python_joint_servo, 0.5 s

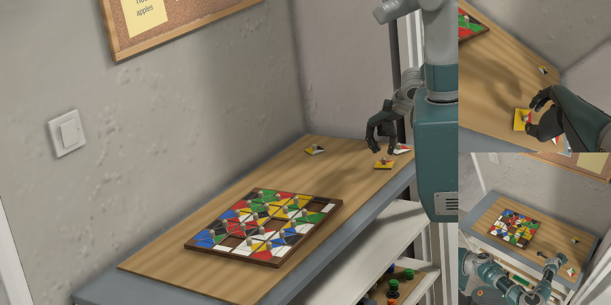R joints 61 133 -94 122 67 -24 39, 229 -551 892, 1 0 -100, 86 -51 1, 29, tips 15 25 125, 24 68 125, 7 69 125, -10 40 66, -22 39 60. Torso joints 652. Base. Camera 43 1323 1691, 30 -88 -37, -95 -26 -16
arm.servo_j([1.061, 2.322, -1.644, 2.132, 1.173, -0.419, 0.682])
arm.gripper.move(0.029)
arm.move_thumb(0.015, 0.025, 0.125)
arm.move_index(0.024, 0.068, 0.125)
arm.move_middle(0.007, 0.069, 0.125)
arm.move_ring(-0.010, 0.040, 0.066)
arm.move_little(-0.022, 0.039, 0.060)
torso.move(0.652)
base.move(0.000, 0.000, 0.000)

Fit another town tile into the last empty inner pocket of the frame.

arm.servo_j([1.065, 2.316, -1.644, 2.133, 1.164, -0.425, 0.690])
arm.move_ring(-0.010, 0.040, 0.065)
arm.move_little(-0.021, 0.039, 0.060)
